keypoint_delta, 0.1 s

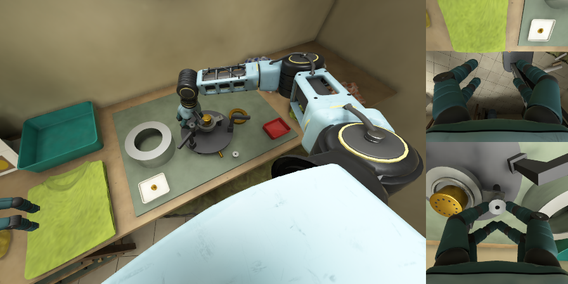R -100 533 422, -11 98 13, -81 -2 -59, 21, tips 18 -18 130, 19 19 131, -19 6 126, -19 -5 126. L -407 352 12, 2 100 1, 89 -3 46, 62, tips 19 39 131, 19 -39 131, -19 -39 131, -19 39 131. Base. Head -34 59. Camera 665, 0 86 51, 100 0 0

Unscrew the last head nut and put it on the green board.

R504500507453499471504497469t500517494i500471486m500487493r500513493 L500500500504500502496500498t500500500i500500500m500500500r500500500 B500500500
